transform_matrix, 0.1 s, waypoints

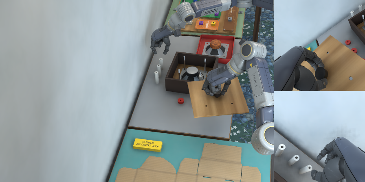R 698 -185 105, 4 0 -100, 100 2 4, 15, tips 15 26 125, 15 68 126, 6 44 74, -10 41 66, -22 39 60. L 430 164 191, 0 0 -100, -100 0 0, 24, tips 15 -27 124, 24 -66 125, 6 -66 125, -11 -43 56, -22 -42 51. Base. Camera 424 1342 1288, 19 -71 -67, -98 -17 -10
right matrix: -0.019 0.999 0.039 0.698 1.000 0.019 0.002 -0.185 0.001 0.039 -0.999 0.105; gripper: 0.015; thumb: 0.015 0.026 0.125; index: 0.015 0.068 0.126; middle: 0.006 0.044 0.074; ring: -0.010 0.041 0.066; little: -0.022 0.039 0.060
left matrix: 0.001 -1.000 -0.001 0.430 -1.000 -0.001 -0.004 0.164 0.004 0.001 -1.000 0.191; gripper: 0.024; thumb: 0.015 -0.027 0.124; index: 0.024 -0.066 0.125; middle: 0.006 -0.066 0.125; ring: -0.011 -0.043 0.056; little: -0.022 -0.042 0.051
base: 0.000 0.000 0.000

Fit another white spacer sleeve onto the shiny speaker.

right matrix: -0.018 0.999 0.043 0.697 1.000 0.018 0.003 -0.185 0.002 0.043 -0.999 0.105; thumb: 0.015 0.025 0.125; index: 0.015 0.067 0.126; middle: 0.006 0.044 0.073; ring: -0.010 0.041 0.065; little: -0.022 0.039 0.059
left matrix: 0.001 -1.000 -0.001 0.430 -1.000 -0.001 -0.004 0.164 0.004 0.001 -1.000 0.192; gripper: 0.009; thumb: 0.017 -0.049 0.117; index: 0.022 -0.054 0.122; middle: 0.007 -0.056 0.121; little: -0.022 -0.042 0.050
